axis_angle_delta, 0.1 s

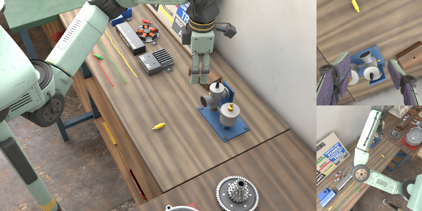R 601 -250 1052, 0 0 -100, 61 79 0, 60. Base. Camera 93 -710 1710, 40 50 -77, 77 -64 -2

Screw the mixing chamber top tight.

position: -3.1 2.1 0.4; rotation: 0.16 0.97 0.19 0.3
base: 0.0 0.0 0.0
